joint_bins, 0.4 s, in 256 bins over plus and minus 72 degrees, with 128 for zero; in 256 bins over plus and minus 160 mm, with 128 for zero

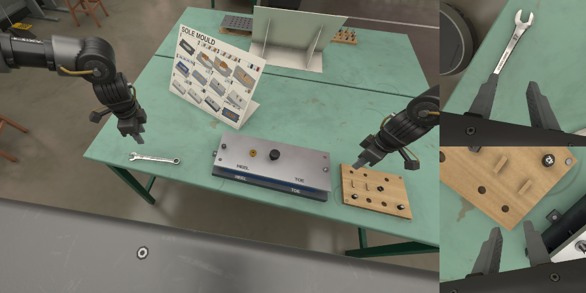R joints 88 50 -118 91 -61 -2 82, 503 -424 893, 0 0 -100, -75 67 0, 29. L joints 96 47 -118 111 -66 -5 78, 463 341 948, 0 0 -100, 96 29 0, 38. Torso joints 832. Base. Head 9 59. Camera 118 10 1513, 52 8 -85, 15 -99 0

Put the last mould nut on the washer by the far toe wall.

125 143 123 124 136 130 101 67 128 128 128 128 128 128 128 88 128 128 128 128 128 128
